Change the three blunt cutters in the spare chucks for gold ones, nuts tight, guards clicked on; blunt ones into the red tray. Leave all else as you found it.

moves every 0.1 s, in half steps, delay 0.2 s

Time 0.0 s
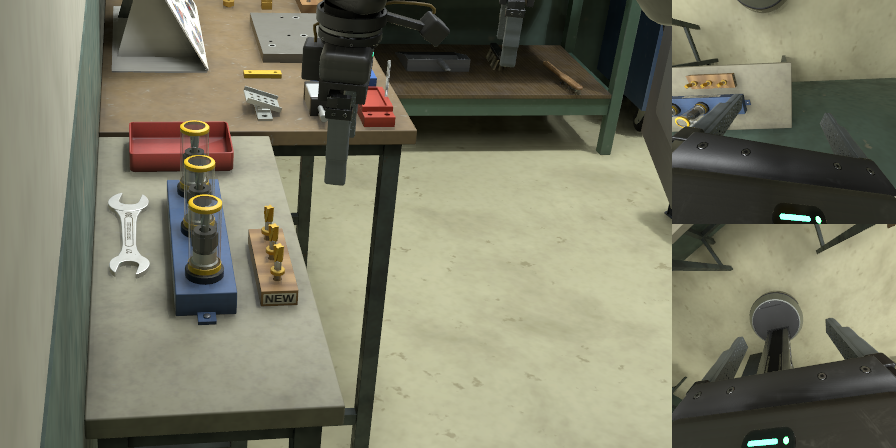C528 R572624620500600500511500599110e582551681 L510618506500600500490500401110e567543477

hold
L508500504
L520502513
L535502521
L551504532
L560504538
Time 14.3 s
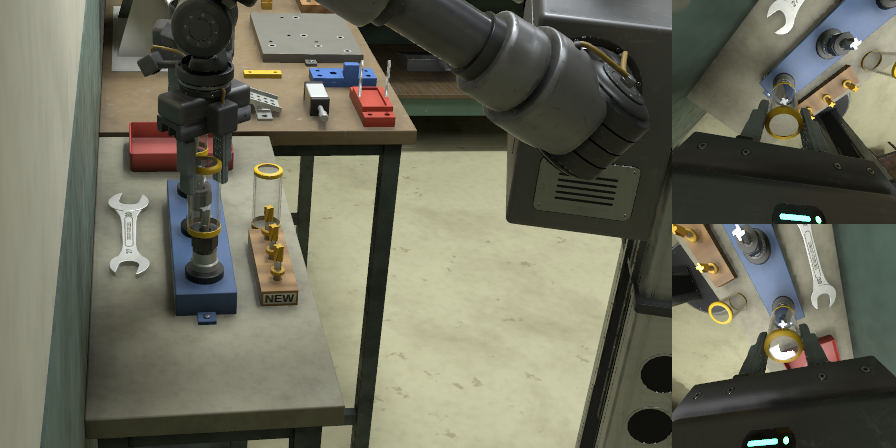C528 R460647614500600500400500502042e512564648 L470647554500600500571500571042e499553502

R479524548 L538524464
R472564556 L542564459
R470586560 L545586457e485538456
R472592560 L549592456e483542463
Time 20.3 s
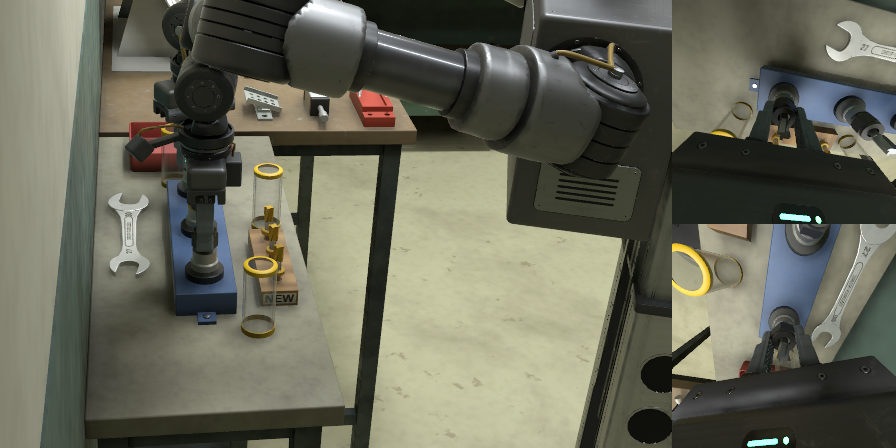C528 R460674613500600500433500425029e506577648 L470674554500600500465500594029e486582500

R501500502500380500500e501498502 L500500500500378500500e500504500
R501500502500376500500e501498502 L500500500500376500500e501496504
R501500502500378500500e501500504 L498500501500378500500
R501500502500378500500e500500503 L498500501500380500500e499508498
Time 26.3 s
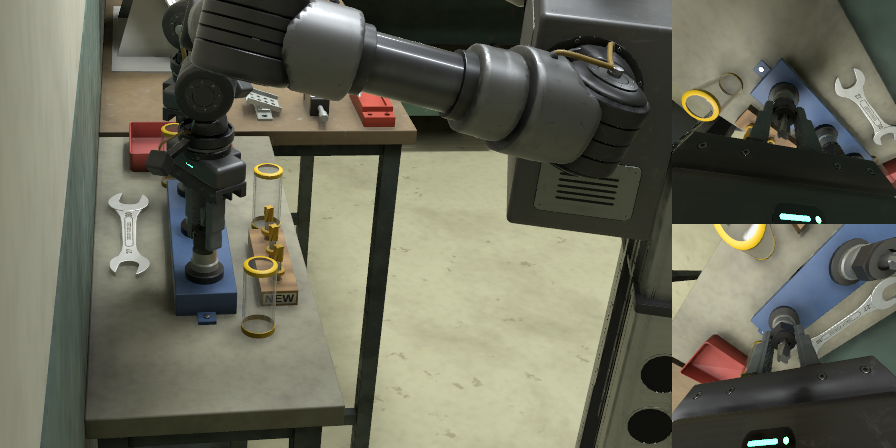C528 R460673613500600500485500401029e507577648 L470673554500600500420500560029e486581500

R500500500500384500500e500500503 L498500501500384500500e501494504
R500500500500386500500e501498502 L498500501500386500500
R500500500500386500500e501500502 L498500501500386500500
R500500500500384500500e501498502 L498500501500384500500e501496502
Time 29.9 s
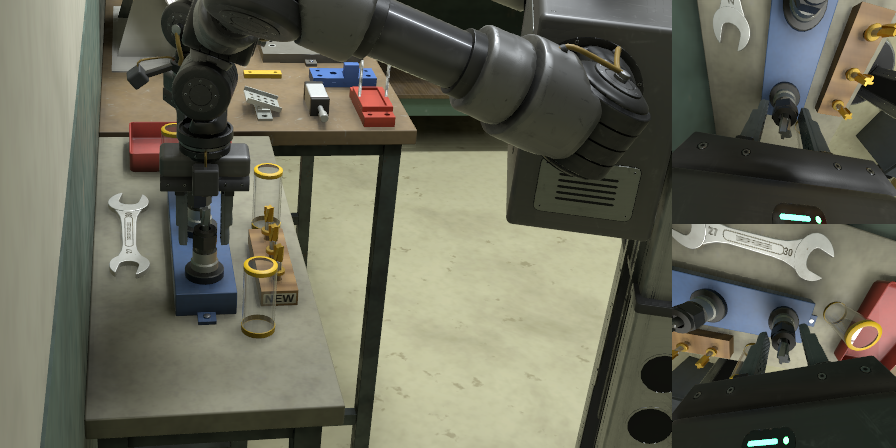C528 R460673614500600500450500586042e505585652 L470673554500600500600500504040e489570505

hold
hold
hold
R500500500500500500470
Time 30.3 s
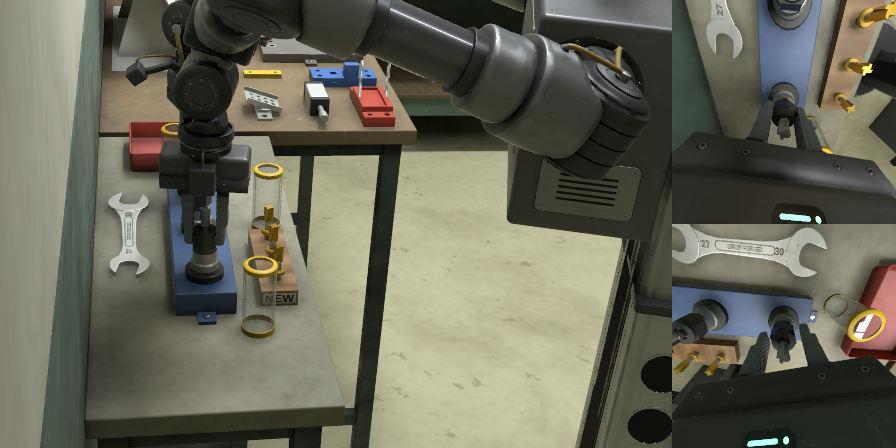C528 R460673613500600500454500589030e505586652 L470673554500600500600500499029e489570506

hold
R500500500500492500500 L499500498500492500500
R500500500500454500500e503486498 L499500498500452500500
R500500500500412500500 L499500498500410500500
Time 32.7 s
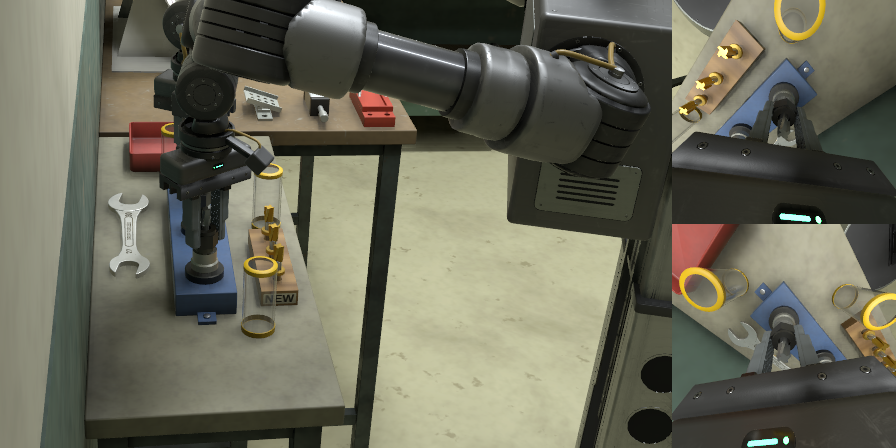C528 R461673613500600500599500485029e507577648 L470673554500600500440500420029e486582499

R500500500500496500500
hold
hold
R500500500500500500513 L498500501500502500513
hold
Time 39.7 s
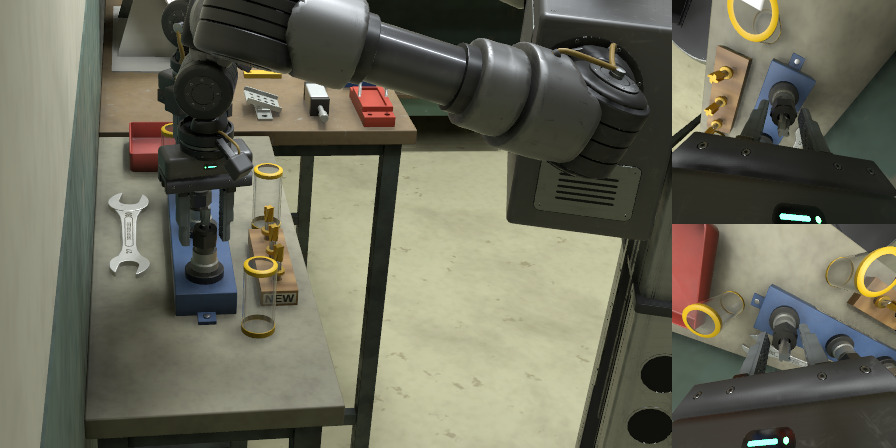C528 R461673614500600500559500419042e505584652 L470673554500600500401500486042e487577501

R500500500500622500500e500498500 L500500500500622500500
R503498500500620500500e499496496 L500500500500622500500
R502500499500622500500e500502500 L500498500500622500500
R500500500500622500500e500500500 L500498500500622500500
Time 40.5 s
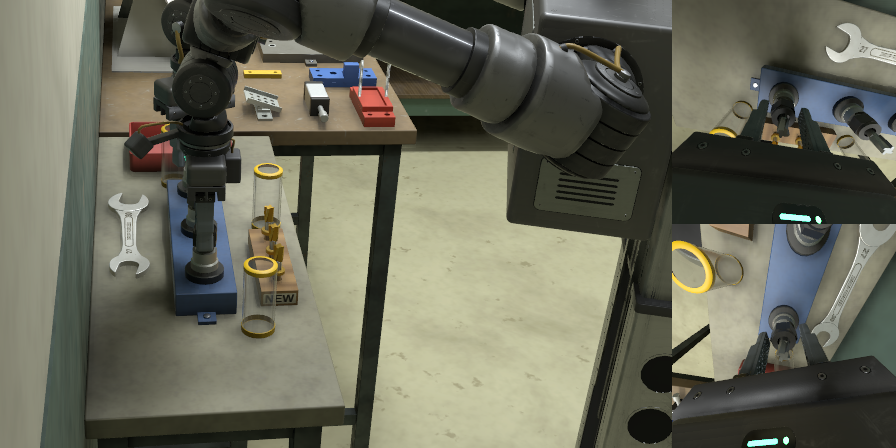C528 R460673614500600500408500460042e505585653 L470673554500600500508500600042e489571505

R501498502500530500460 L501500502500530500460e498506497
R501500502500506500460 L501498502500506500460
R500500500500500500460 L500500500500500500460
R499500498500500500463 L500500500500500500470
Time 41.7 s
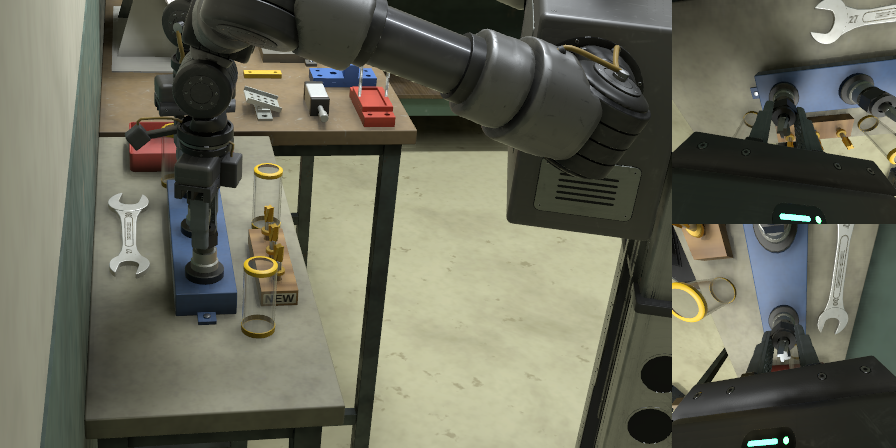C528 R460673614500600500419500441029e505582652 L470673554500600500485500599029e488574503

R502496499500378500500 L500496500500378500500
R502494499500378500500e504484492 L501496502500378500500e497514492
R503494500500378500500e500494497 L501494502498378501500
R503494500500380500500e500498500 L500494503498380501500
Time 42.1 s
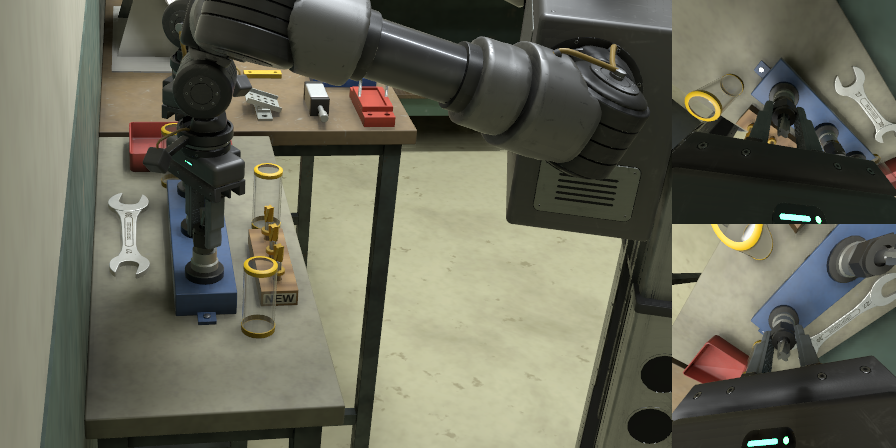C528 R460673613500600500484500401029e507576649 L470673554500600500420500560029e487578501

R501492502500388500500e502496499 L500494503500390500500
R501494502500428500500e502498499 L501496502500428500500
R501500502500474500500 L500498500
L500500500500496500500
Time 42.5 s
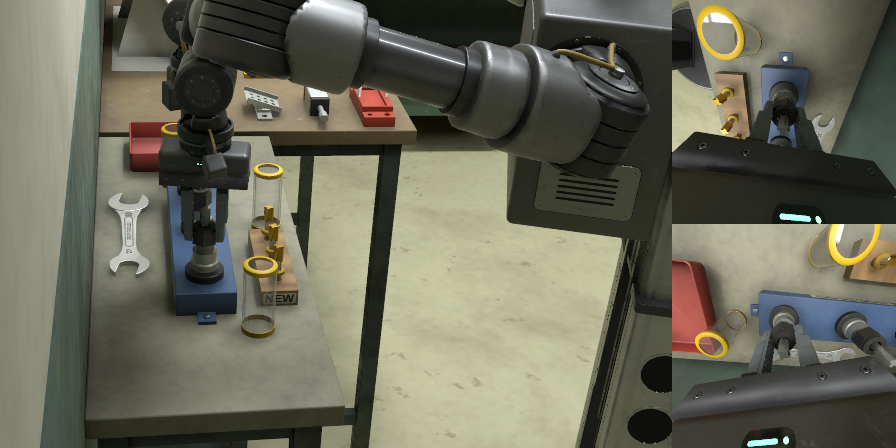C528 R460672613500600500555500417029e507576648 L470672554500600500400500491029e486580500

hold
R501498502
R504496502 L500498503
R505496504 L499496506
R500496503 L498496501
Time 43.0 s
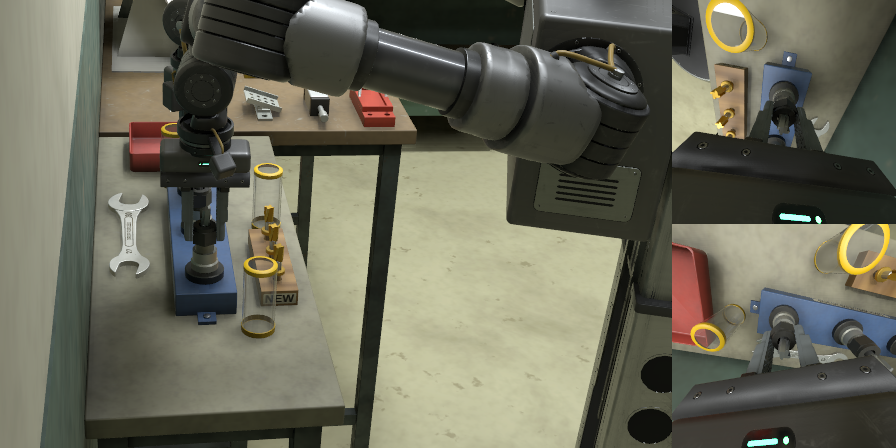C528 R460672613500600499557500418029e507576649 L470672554500600500401500489029e486580500

R496496501 L498494497
R500496497 L502494499
R508498497 L502498503
R504500502 L498500504
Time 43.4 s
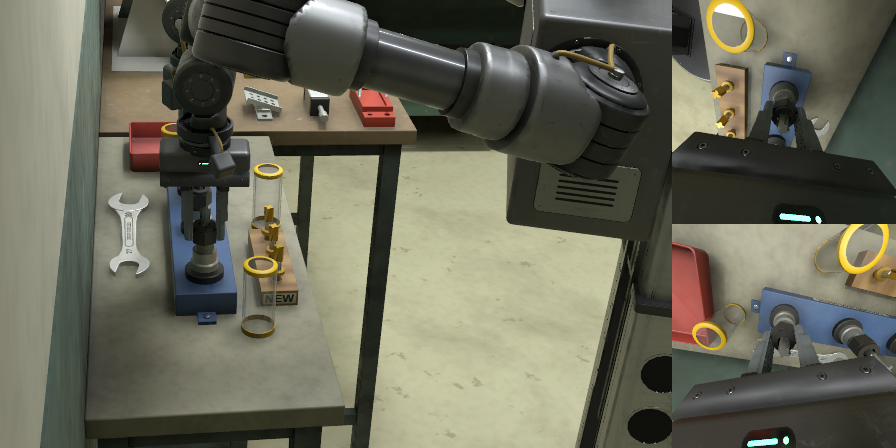C528 R460671613500600500557500418029e507576648 L470671554500600500401500489029e486580499

R500500507 L494498502
R499498506 L496496501
R501494502 L498494501
R500486500 L500484500
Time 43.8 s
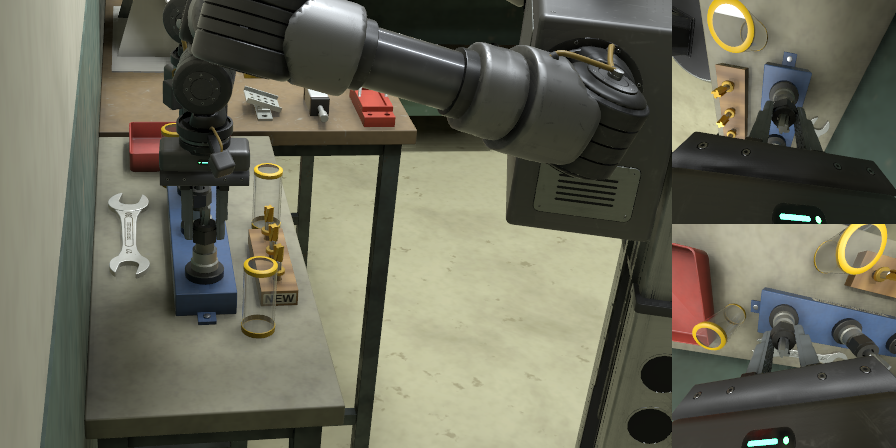C528 R460671613500600499557499418029e507575649 L470671554501600500401501489029e486580500

R500476500 L500474500
R500478500 L500478500
R503486500 L501488502
L500496500
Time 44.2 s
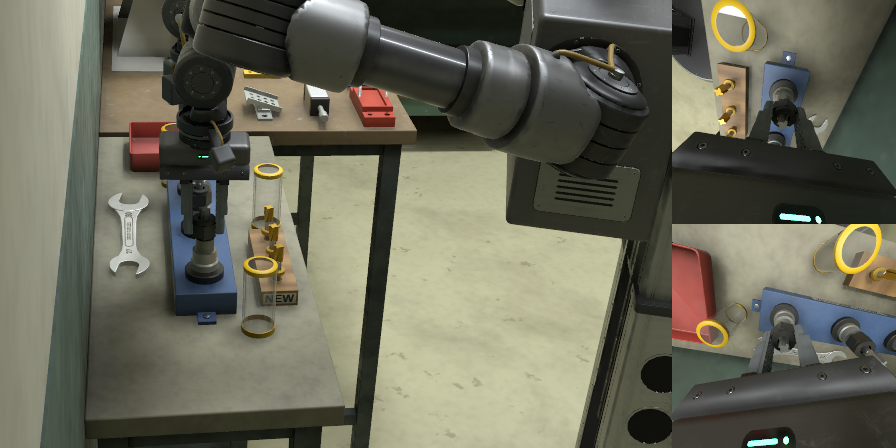C528 R460668613500600500557500418029e508573648 L470668554500600500401500489029e487578499

hold
hold
hold
hold
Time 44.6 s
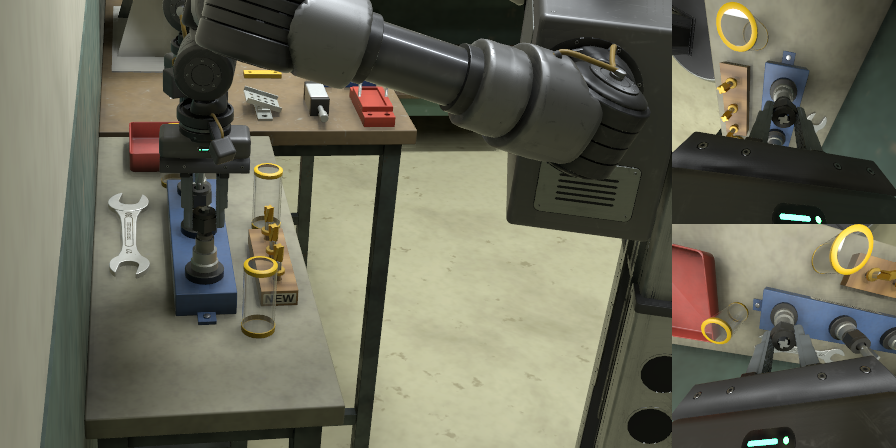C528 R460667614500600500557500418029e508573649 L470667554500600500401500489029e487577499

hold
R500484500 L501484502e507476502
R500468500 L500468500e514456505
R500448500 L502448499e517454503
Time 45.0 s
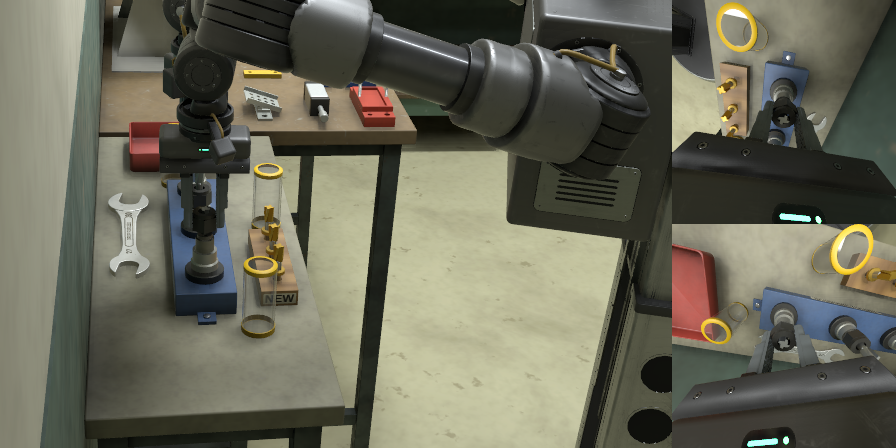C528 R461667614500600500557500418029e508572649 L470667554500600500401500489029e488576499

R503440500500502500500 L503440500e519458499
R504444502500510500500 L503448498
R510464507500520500500 L506466491
R523508521500534500500 L511484474
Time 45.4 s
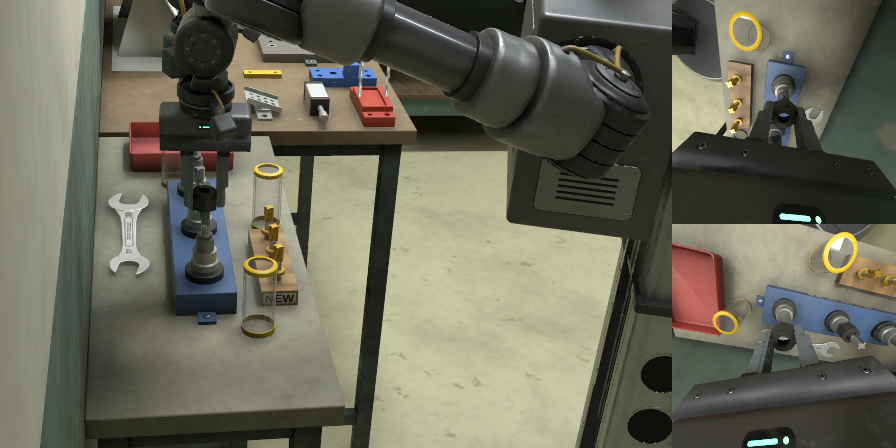C528 R461656614500600500555500417029e511565648 L470656554500600500401500489029e491567499

R537550533502546499500 L516492458
R545574537500550500500 L523498443
R546580538500552500500 L528500434
R549580539500552500500 L530500430
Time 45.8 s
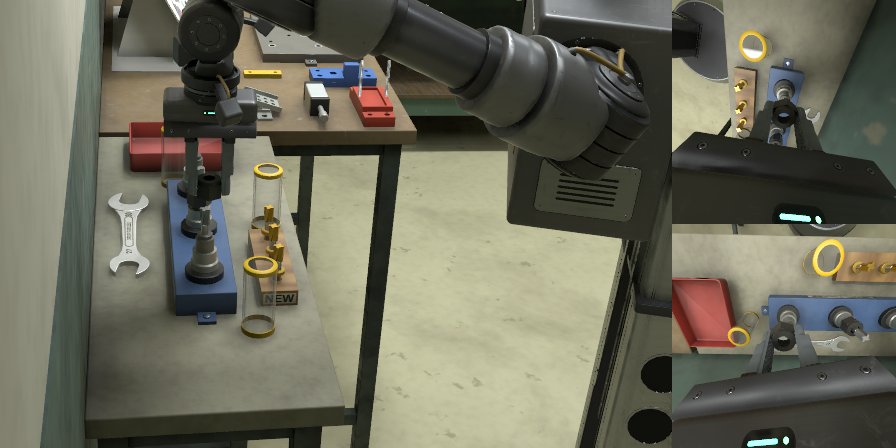C528 R466660618500600500531500405029e511570659 L473653548500600500401500489029e494566490

R549580539500550500500 L528500430e531488437
R542582533500548500500 L529500431e537478443
R532580526499546498500 L530500436e537486443
R519568516500536500500 L528500440
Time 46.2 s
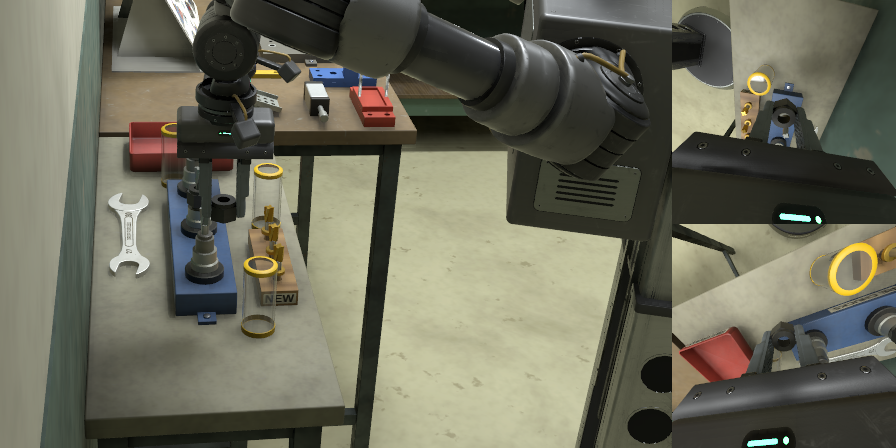C528 R477680627500600500490500401029e509582671 L480653531500600500401500489029e500564477

R505552504500522500500 L521500447
R499536498500510500500 L514500462
R500528500 L511502474
R501514502 L506500488
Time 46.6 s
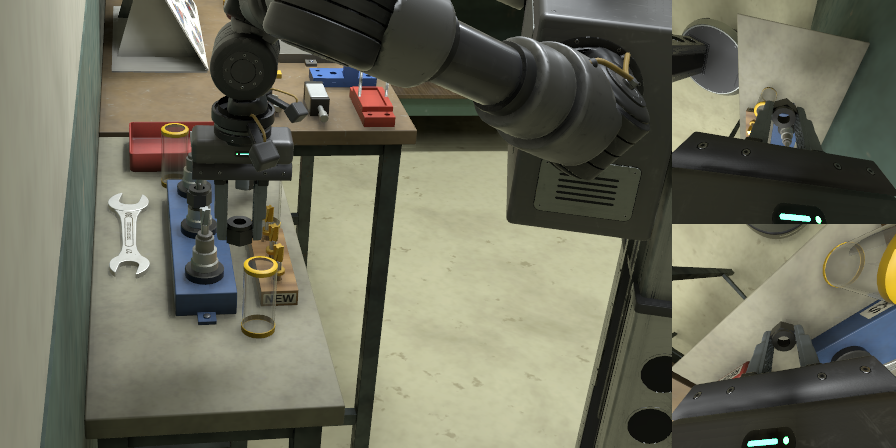C528 R479691629500600500471500404029e508591674 L484653521500600500401500489029e506565466

R501506502
hold
hold
R500500500500500500517
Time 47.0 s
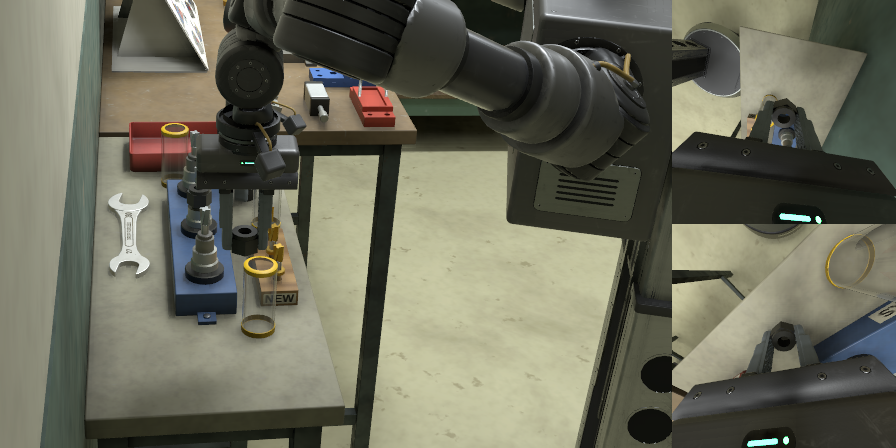C528 R479694629500600500471500404029e508593674 L485653519500600500401500489029e507565465

hold
hold
hold
R500496500
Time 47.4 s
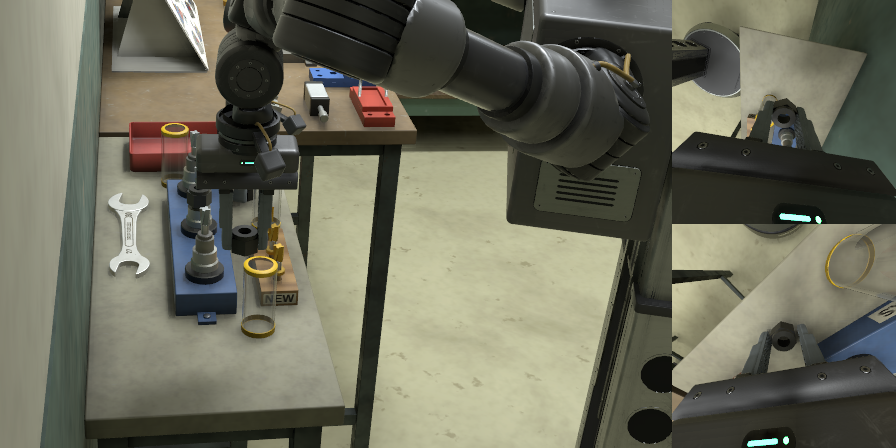C528 R479694629500600500471500404046e508593674 L485654519500600500401500489029e507565465

R500480500
R500458500
R500428500e512444503
R501408494499504498488
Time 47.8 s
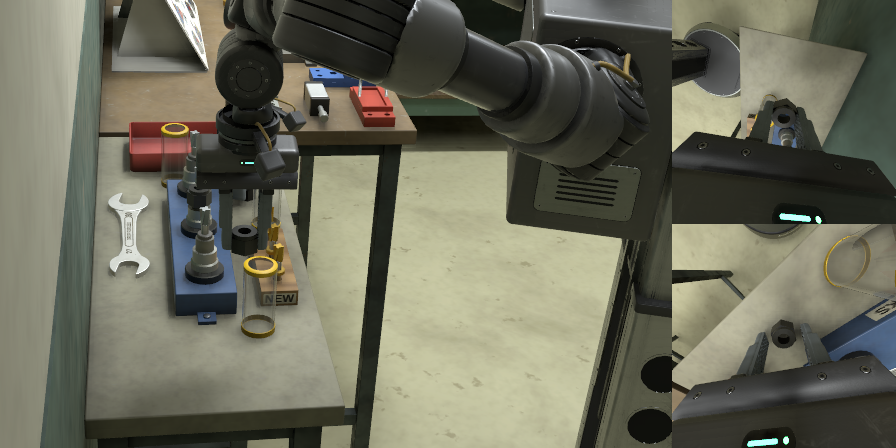C528 R479690629500600500471500404046e508590674 L485654519500600500401500489029e507565465

R501408467497526492500
R500424436494550485500
R495444409490570480500
R491460394485582479500
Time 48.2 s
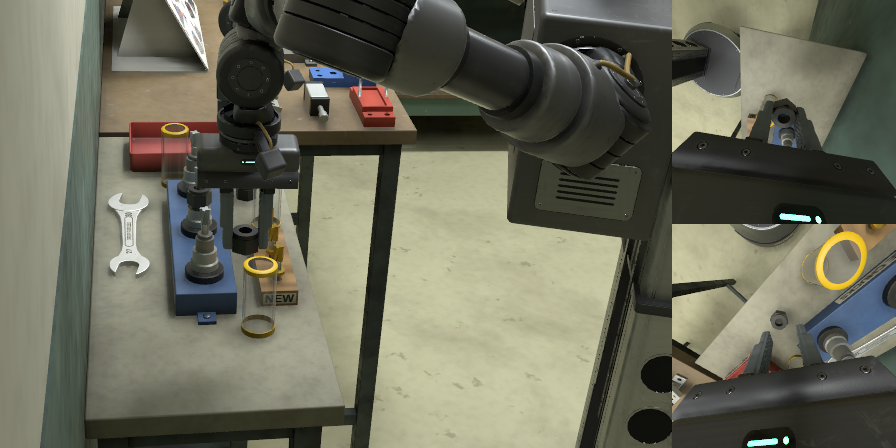C528 R479670620506600495448499415034e510579671 L485653519500600500401500489029e507565465

R492468389480588480500
R492468389475588483500
R489466388473588487500e491532494
R486466391474586492500
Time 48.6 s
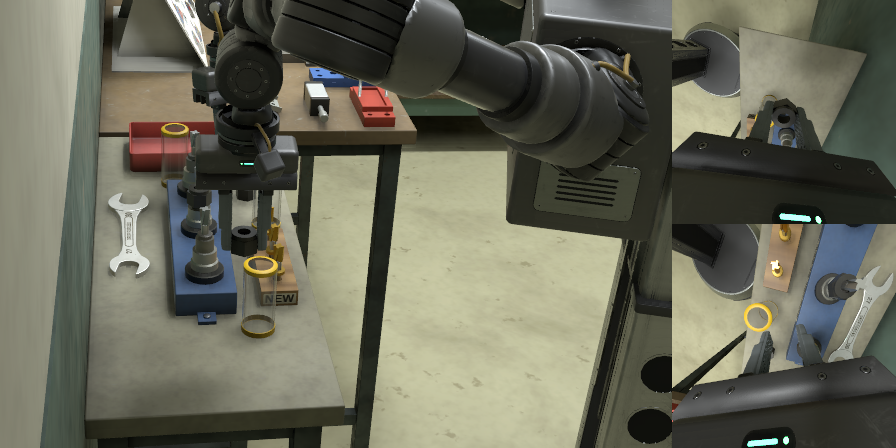C528 R477664599511597478411500455034e507584664 L485654519500600500401500489029e507565465

R484466395473582497500
R483468400474578502500
R483470410476572505500
R484472415478570507500
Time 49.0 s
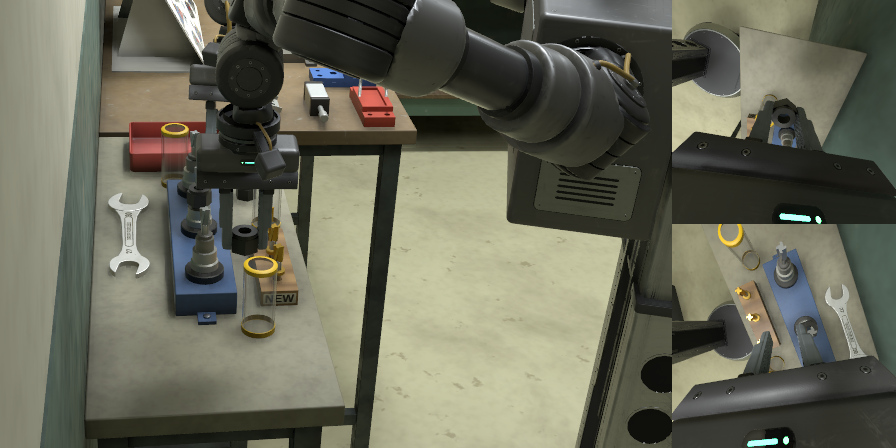C528 R474657577494591458401500514034e505591662 L485654519500600500401500489029e507565465

R483472423482566509500
R484476427483562510500e494494438
R485490436484556512500e495494429
R489512448488548511500
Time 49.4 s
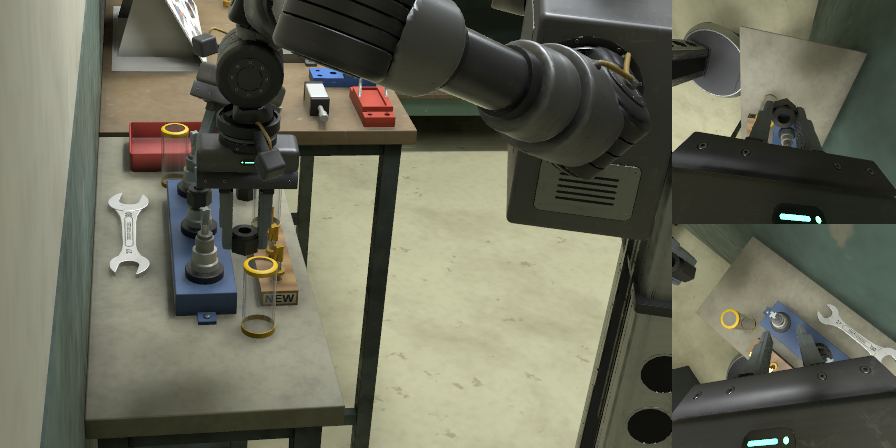C528 R470651559464582456422500563034e503592651 L485654519500600500401500489029e507565465

R493546470493528508500
R496572488
R500572500
R500550503500500500500
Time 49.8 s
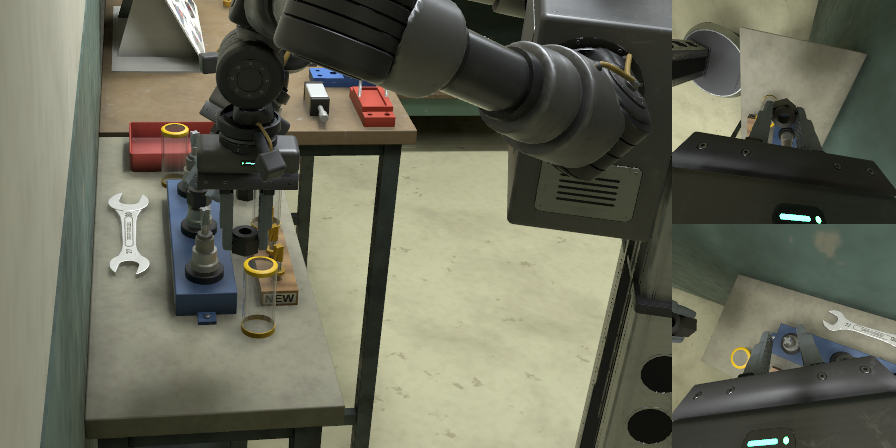C528 R469659553453579460434500576034e502598642 L485654518500600500401500489029e507565465

R501526502
hold
hold
hold
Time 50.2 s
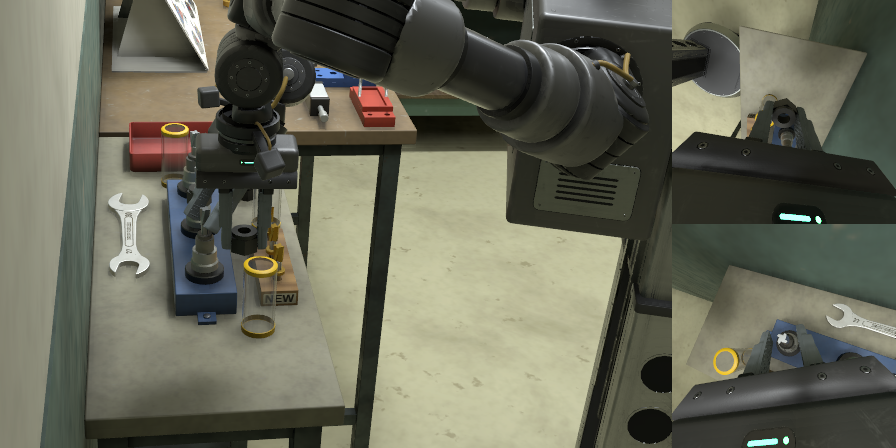C528 R469666553453579460435500576034e502604642 L485654519500600500401500489029e507565465

R501500502500500500466
hold
R500500500
hold
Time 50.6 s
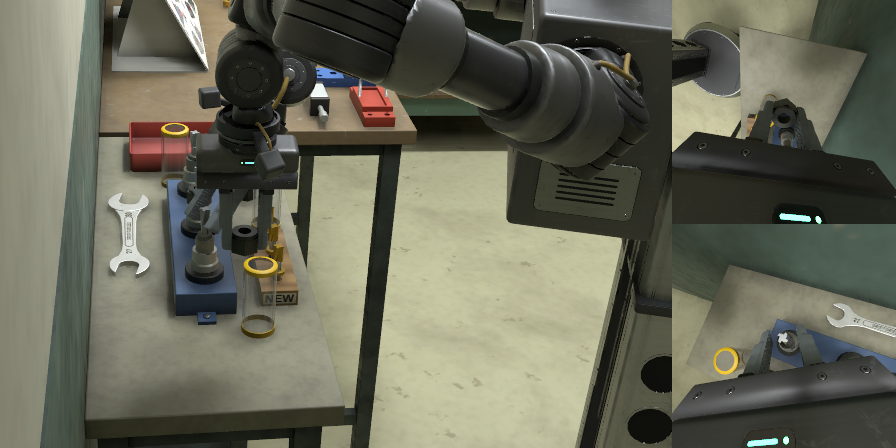C528 R469666553453579460435500576030e502603642 L485654519500600500401500489029e507565465

hold
hold
R500496500
R500480500
R500456500e503460500
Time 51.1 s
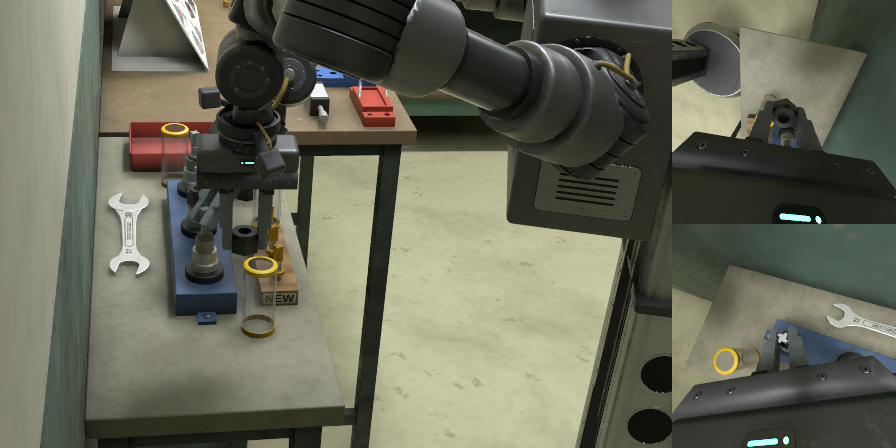C528 R469666553453579460435500576013e502603642 L485654519500600500401500489029e507565465

R500428500
R501404502
R501394504
R497398512502500499500
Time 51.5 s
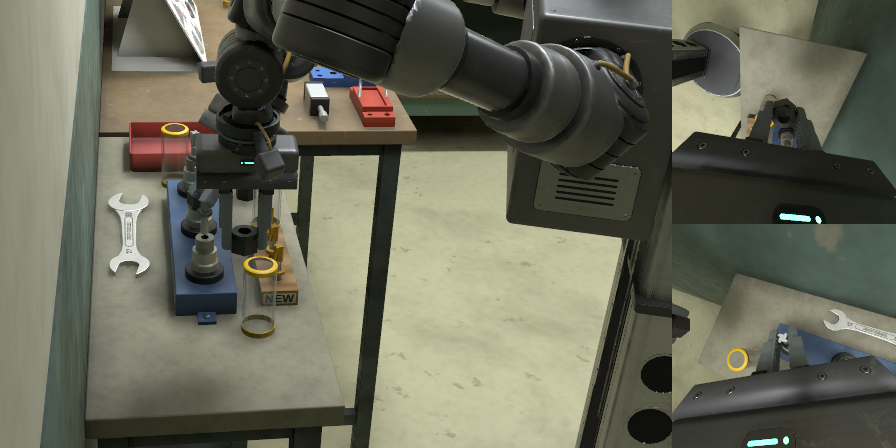C528 R469652553453579459435500576013e503593642 L485654519500600500401500489029e507565465

R489434548505504494500
R479474585509508488500e512456550
R475504608511510484500e514462566
R475514613512510486500e512478563
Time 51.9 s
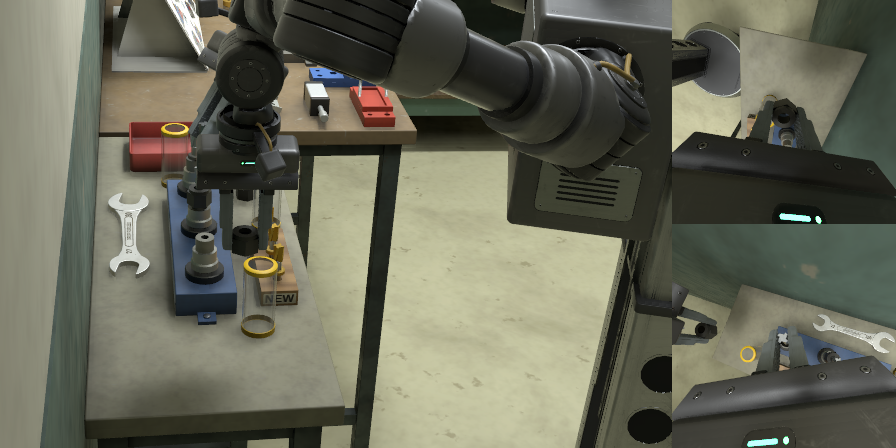C528 R467638562456582464437500577013e505581647 L485654518500600500401500489029e507565465

R475520611512510486500e510494560
R474520609511510484500e514484556
R475520611511510484500e517482557
R477518609511510484500e516488548
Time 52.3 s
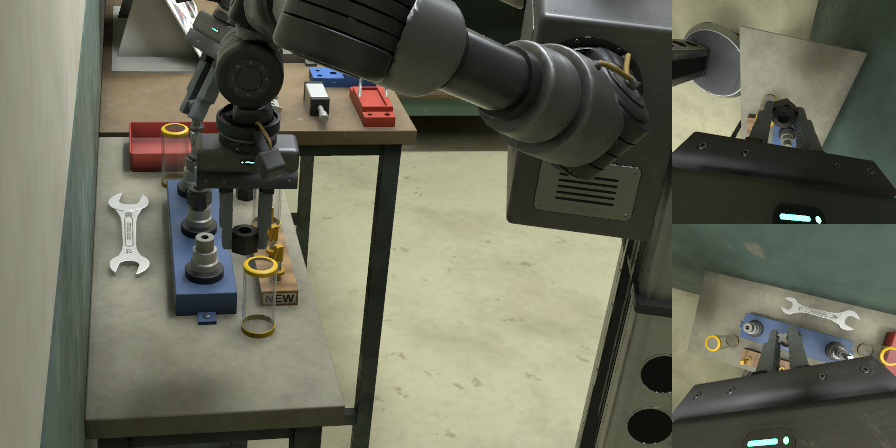C528 R460642589464590475443500582013e508578661 L485654519500600500401500489029e507565465

R477520609511510484500e517484540
R477518609509510486500e516484535
R477516609509510486500e511494532
R477518609510510483500e508500524
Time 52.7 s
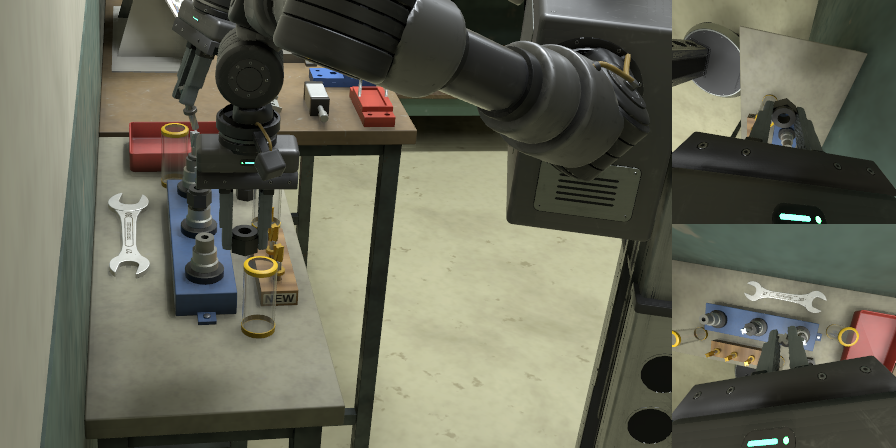C528 R456646609472594482448500586013e511575670 L485654519500600500401500489029e507565465

R477520609510510483500e508492514
R475518611509510486500e505492506
R475516611509510486500e500498500
R477516609510510483500e493508488
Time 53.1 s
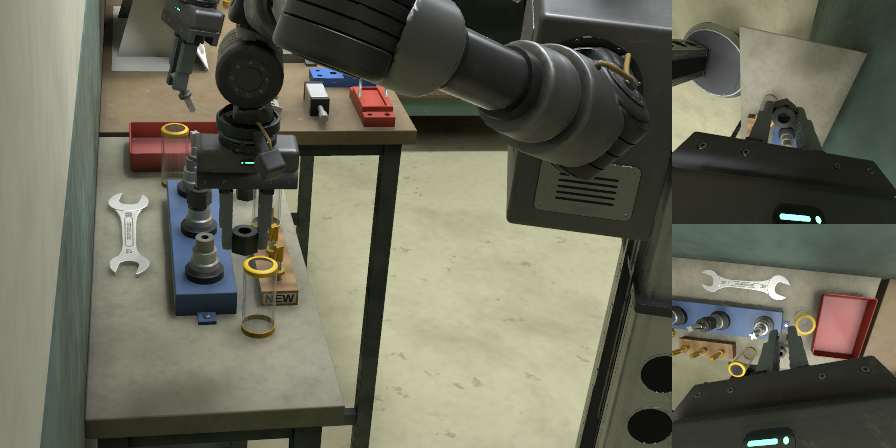C528 R450650633482598490455501589013e513574674 L485654519500600500401500489029e507565465

R478518608510510483500e487514475
R477522607508510484500e480524463
R478534598506508485500e473540453
R482548583508508487500
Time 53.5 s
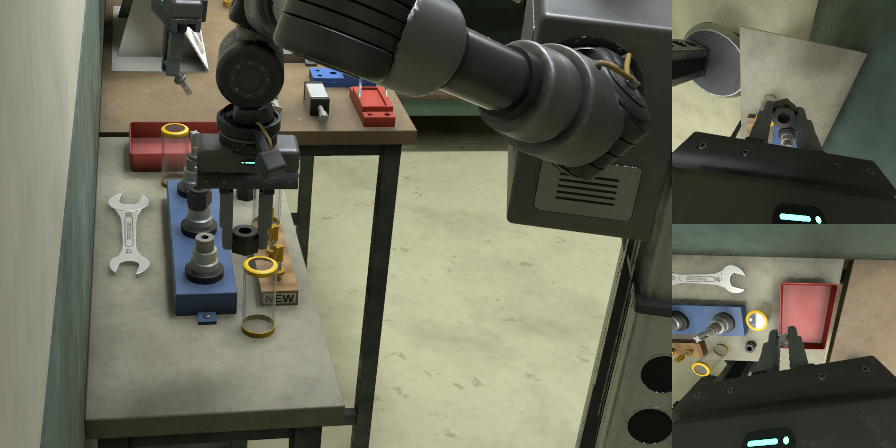C528 R446654656494600497461501592013e510577670 L485654519500600500401500489029e507565465

R490570550
R495582516
R500574503
R501550502
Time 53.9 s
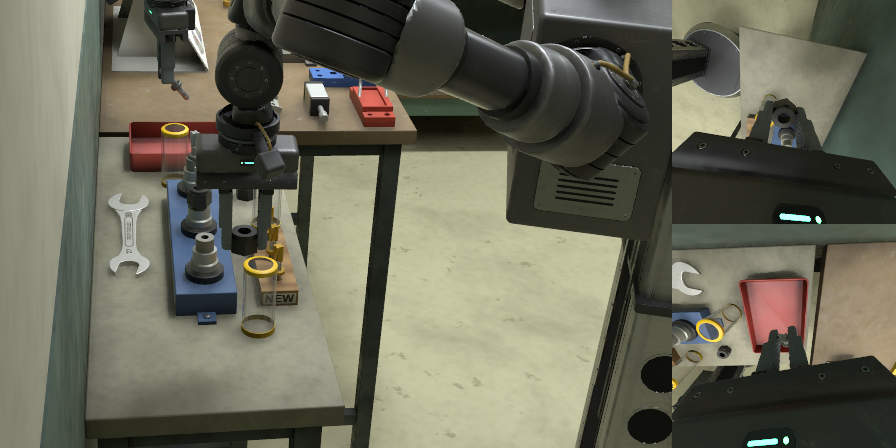C528 R443667667500600500465500593013e506589664 L485654519500600500401500489029e507565465

R502524499
hold
hold
hold
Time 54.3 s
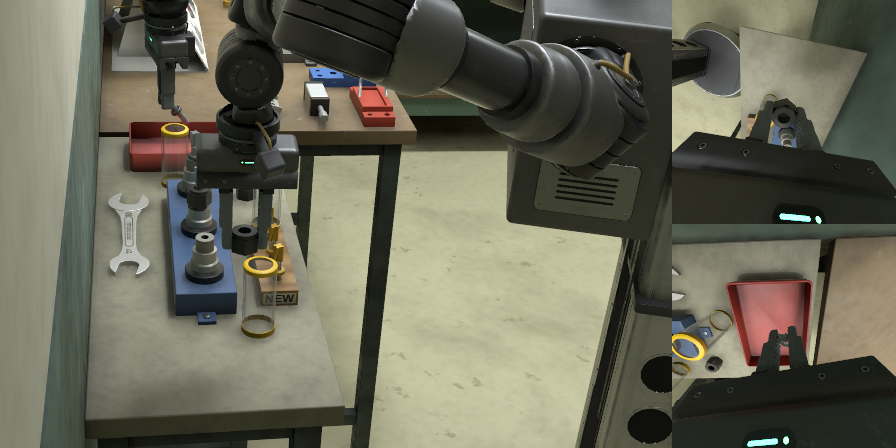C528 R443674667500600500464500593013e505593665 L485654519500600500401500489029e507565465

R500500483500512500500
R501500464500524500500
R502506449500534500500
R501516447500536500500
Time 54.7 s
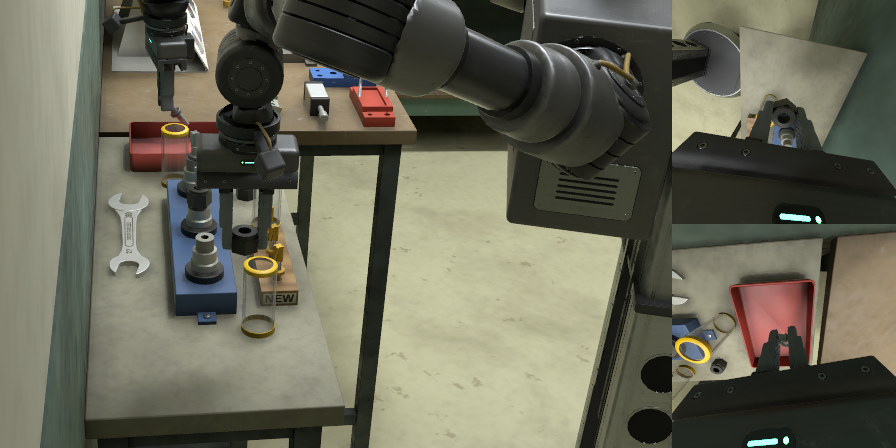C528 R443674664500600500473500596013e505594664 L485654519500600500401500489029e507565465

R499530466500524500500
R500540490
R500538500
R501528502500500500513
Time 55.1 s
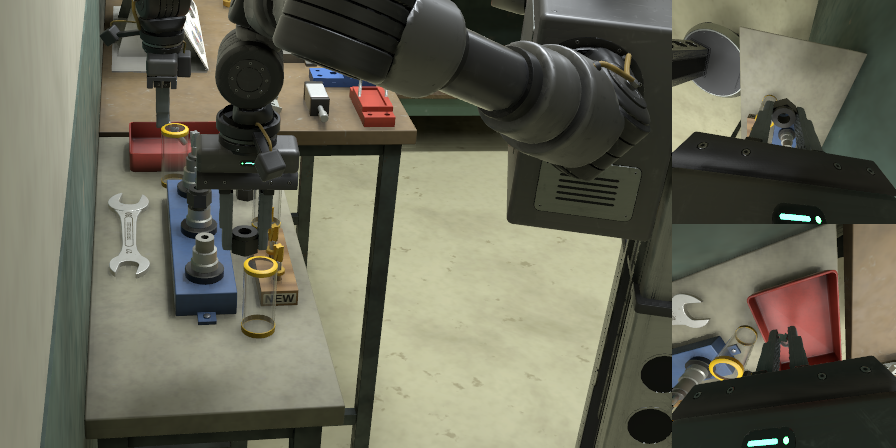C528 R443680656500600500490500599013e504598661 L485654519500600500401500489029e507565465

R502514499
hold
R500498500
R501496502
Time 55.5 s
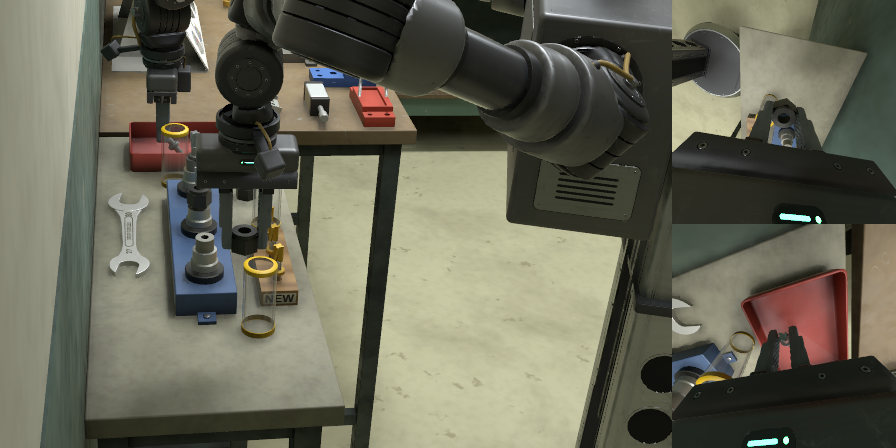C528 R443684656500600500490500599026e504601660 L485654519500600500401500489029e507565465

R501480502
R500458500
R499430498e505450496
R502410496500500500508e510428500
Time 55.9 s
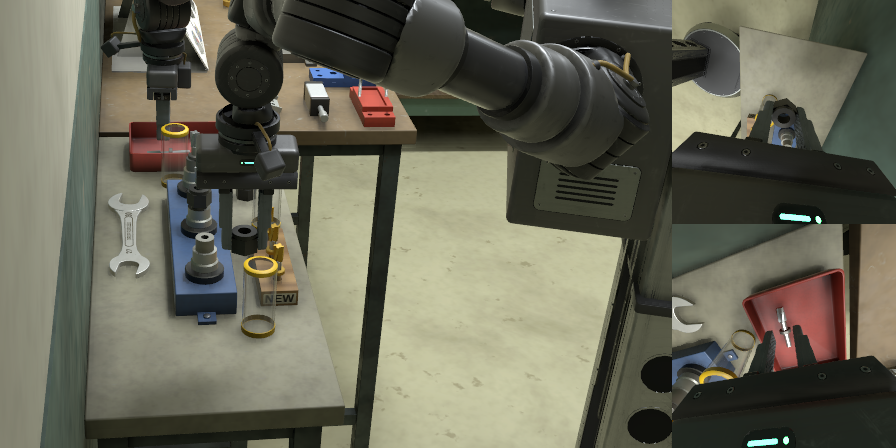C528 R443680657500600500490500599026e504598661 L485654519500600500401500489029e507565465

R509402486498496501500e515422506
R516412471500492503500e522424516
R531444445499486506500e525436534
R545478419497478510500e525456547
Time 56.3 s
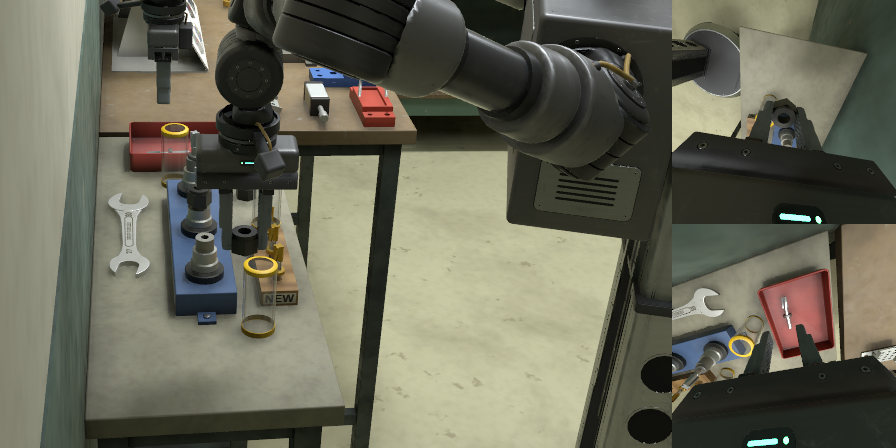C528 R444661653498600500487500599034e507582662 L485654519500600500401500489029e507565465

R550496403497474512500e521474542
R551500400497474512500e513484525
R551500400496476511500
R551500400493476510500
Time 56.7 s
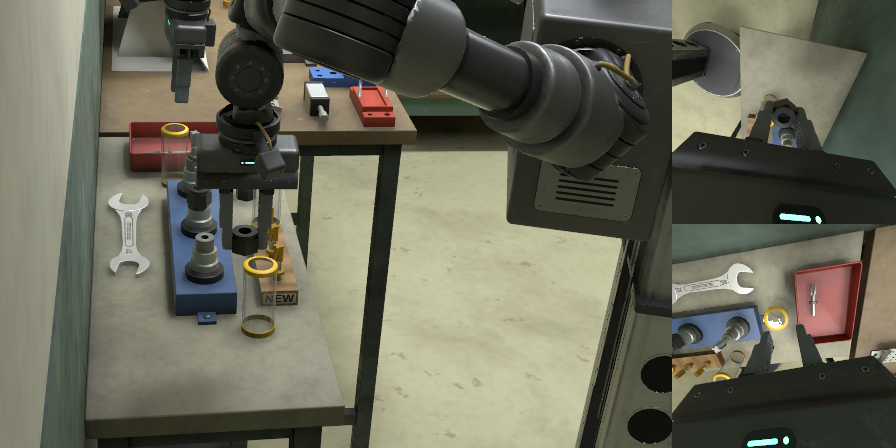C528 R454658635490600498470499596034e511575670 L485653519500600500401500489029e507565465

R550502403493474510500
R552502402494474512500
R552500402493474510500e495492474
R552500402493476510500e492498469
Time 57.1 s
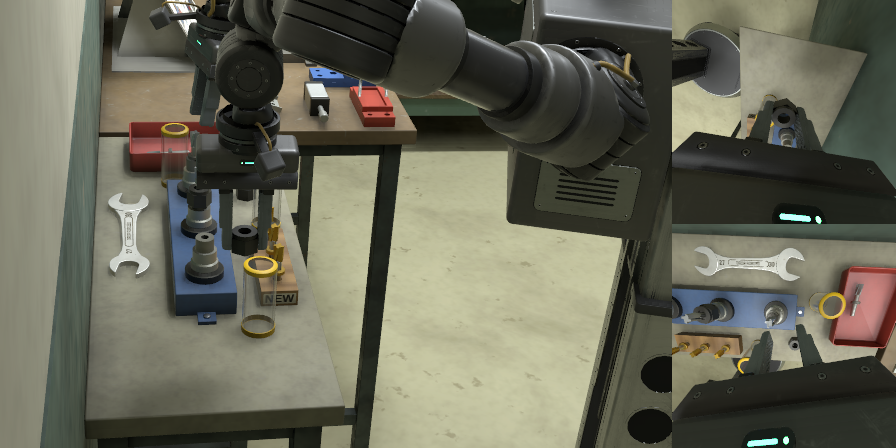C528 R465658614483598491453500589034e511575669 L485654519500600500401500489029e507565465

R552500399493476510500e488510467
R552502399492474509500e486514461
R552502402492474509500e489506456
R552500402492474509500
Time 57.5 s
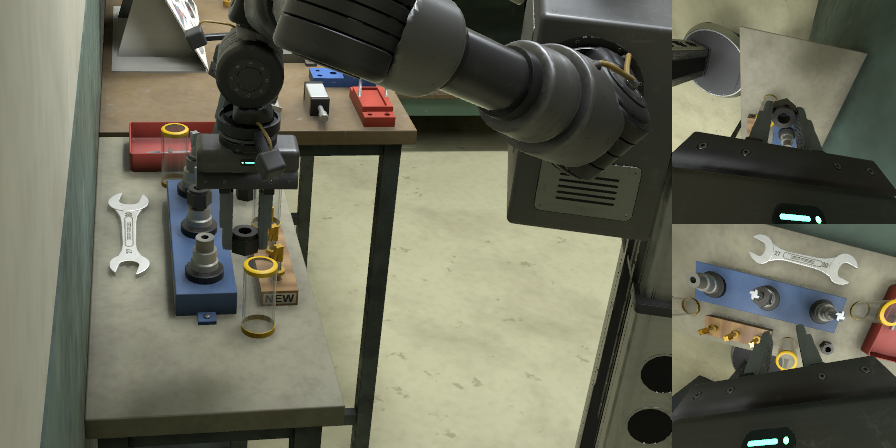C528 R476658593478596483438500579034e509576661 L485654519500600500401500489029e507565465

R552500402492476509500
R552500402490476507500
R553504401489474508500
R549514409489474508500
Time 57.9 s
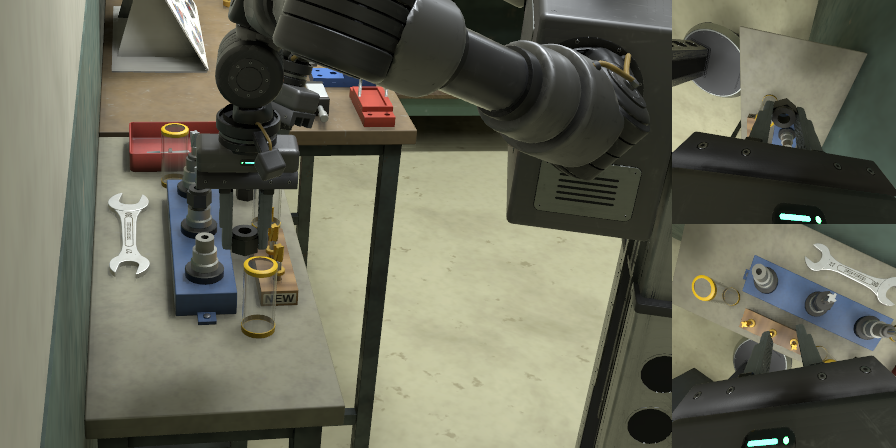C528 R487659572476593473425500566034e507577649 L485654519500600500401500489029e507565465

R535542437494482505500e491532457
R517566470e489544471
R506564491e489546486
R500546500e492536496
